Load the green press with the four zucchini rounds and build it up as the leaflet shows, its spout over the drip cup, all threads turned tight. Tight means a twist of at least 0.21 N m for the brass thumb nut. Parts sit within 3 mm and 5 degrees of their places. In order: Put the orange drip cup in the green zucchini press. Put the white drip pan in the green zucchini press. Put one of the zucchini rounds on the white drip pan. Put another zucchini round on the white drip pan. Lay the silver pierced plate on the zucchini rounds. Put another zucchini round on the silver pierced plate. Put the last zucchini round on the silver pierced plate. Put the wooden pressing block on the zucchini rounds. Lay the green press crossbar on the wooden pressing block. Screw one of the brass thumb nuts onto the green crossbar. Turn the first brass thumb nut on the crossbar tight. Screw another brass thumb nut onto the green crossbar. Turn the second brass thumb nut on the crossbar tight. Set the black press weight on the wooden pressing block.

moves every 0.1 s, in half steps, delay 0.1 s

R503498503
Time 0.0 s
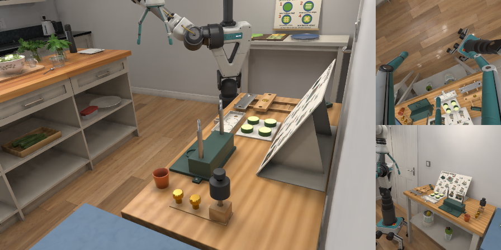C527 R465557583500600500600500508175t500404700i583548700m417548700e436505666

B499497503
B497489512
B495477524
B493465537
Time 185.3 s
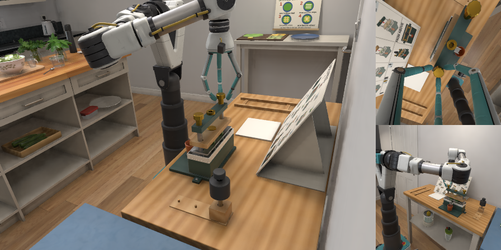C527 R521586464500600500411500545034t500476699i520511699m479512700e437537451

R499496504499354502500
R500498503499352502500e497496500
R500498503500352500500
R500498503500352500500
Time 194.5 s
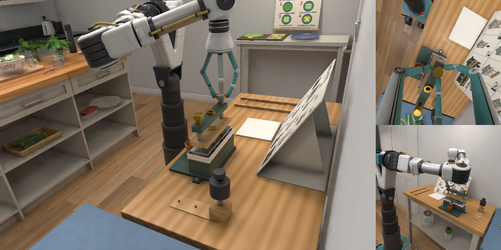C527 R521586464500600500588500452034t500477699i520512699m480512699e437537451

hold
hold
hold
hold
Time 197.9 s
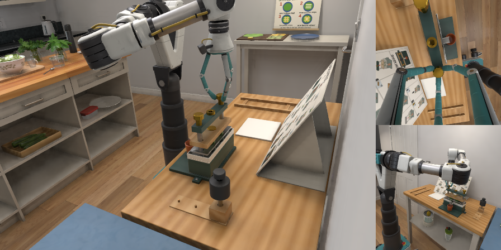C527 R521586464500600500479500598024t500481699i516509699m484509699e437537451

R500498503500646500500
R500498503500646500500
R500498503500646500500
R500498503500638500500
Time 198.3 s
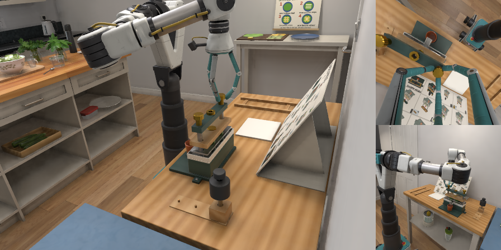C527 R521586464500600500558500582024t500481699i516509699m484509699e437537451

R500498503500600500500
hold
hold
hold
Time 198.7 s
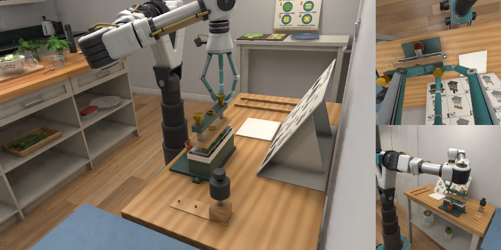C527 R521586464500600500595500533024t500481699i515509699m484509699e437537451

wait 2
Rt500505499i493497498m506495498
R500496503498492499500t500499500i500500501m500500501
R500496503498456499500i501500500m499500500
R500498503500414500500t500498500i501501500m499501500
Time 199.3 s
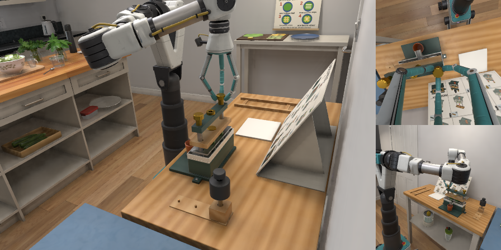C527 R521586464500600500595500532026t500480699i516509699m483509700e437537451

R500498503500380500500t500498500i501501499m498501499e489494501
R499498504500366500500i502501500
R497496503500362500500
R497498503500360500500i501500500m499501500
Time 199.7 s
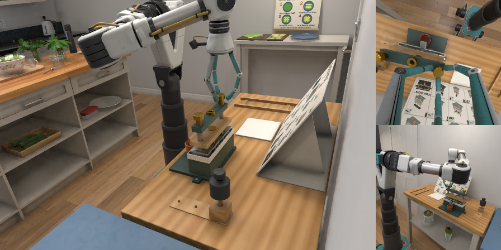C527 R521586464500600500564500577031t500478699i518511699m481510699e437536451

R500498503500360500500i501500500
R500498503500360500500t500499500i501501500
R500496503500362500500i501501500m499501500
R499496504499362502500
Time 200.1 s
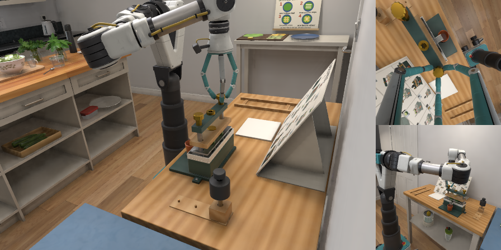C527 R521586464500600500490500600032t500477699i519511699m480511699e437537451

R499498504500362500500
R499498504500360500500
R499498504500360500500e492494501
R500496503498360499500
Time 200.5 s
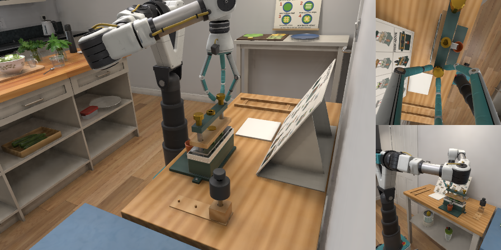C527 R521586464500600500430500571034t500476699i520512699m479512699e437537451

R500496503498362499500
R500498503500362500500
R499498504500362500500
R499498504500360500500
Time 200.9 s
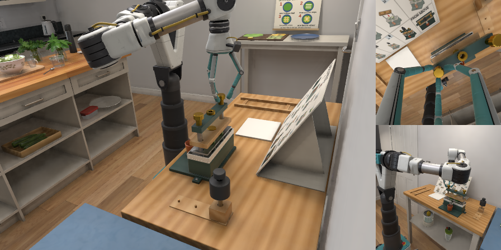C527 R521586464500600500400500500034t500476699i520512699m479512699e437537451

R499496504500360500500
R499496504500360500500
R500498503500362500500
R500498503500362500500e489496501
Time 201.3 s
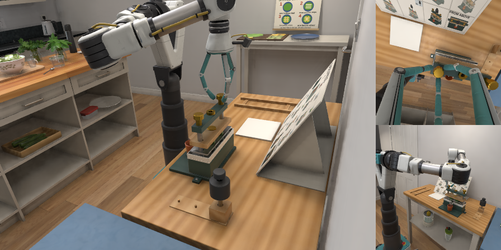C527 R521586464500600500436500423034t500476699i520512699m479512699e437537451

R500498503500362500500
R497496503499360502500
R499498504499360502500
R499498504500368500500
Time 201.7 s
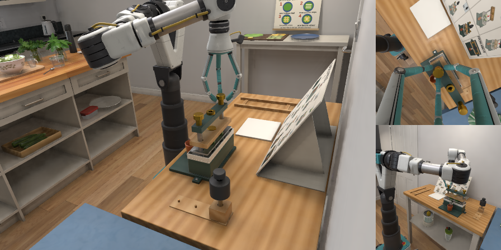C527 R521586464500600500499500400034t500476699i520512699m479512699e437537451

R500498503500404500500
hold
hold
hold
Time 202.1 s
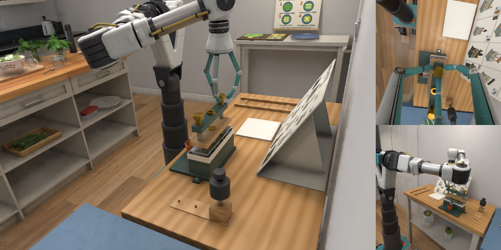C527 R521586464500600499564499423034t500476699i520512699m479512699e437537451

hold
hold
Rt500505500i496498500m504498500
R499498504500502500500
Rt500505500i496498500
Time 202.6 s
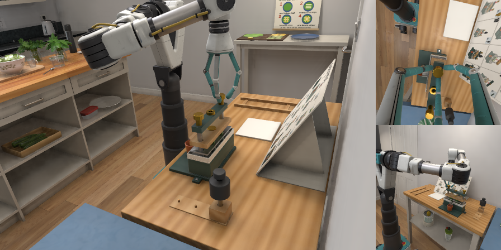C527 R521586464500600499565499424030t500479699i518511699m481511699e437537451

R499498504500504500500t500499500i496497500m504498500
R500496503500504500500t500505498i495496498m505496498
R500496503500512500500t500514495i483490493m517490493
R499498504500548500500t500523492i474485488m526485489
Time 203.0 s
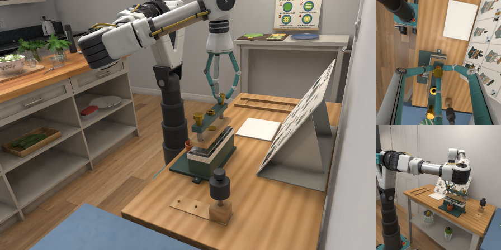C527 R521586464500600500564500423026t500480699i516509699m483510699e437537451

R499496504500592500500t500518494i479489491m520488492
R499496504500626500500i479489492
R500496503500642500500t500516495m519487492e494494500
R500496503500646500500
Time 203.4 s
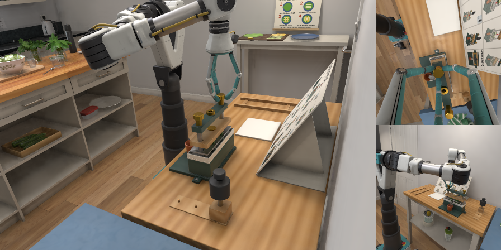C527 R521586464500600500520500402024t500482698i515509699m484510699e437537451

R499496504498646499500
R499496504498646499500
R499496504498646499500t500517495i478487491m521486491
R499496504500646500500t500519494i476486490m523485490
